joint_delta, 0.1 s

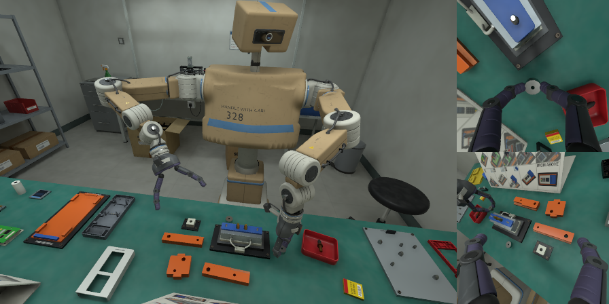R joints 94 66 -106 128 -33 -14 -142, 411 -205 160, 46 54 -71, 36 -84 -40, 126, tips 0 -84 140, 0 84 141. L joints 89 2 -108 53 -74 9 108, 472 138 48, 0 0 -100, -82 57 0, 21, tips 0 19 145, 0 -19 145. Torso joints 509. Base. Camera 903 9 641, -85 -10 -51, -14 99 3

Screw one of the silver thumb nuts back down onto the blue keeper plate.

R496500499499504498496500i500500500 L521500479527508521543485t500481491i500529487 T502
